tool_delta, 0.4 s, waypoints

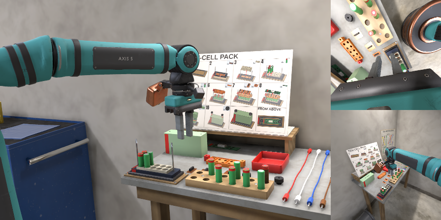R 42 266 994, 0 100 1, -74 0 -67, 26. Base. Camera 412, -1 19 98, 100 7 0

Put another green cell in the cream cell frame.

R567464544499501467500 B500500500
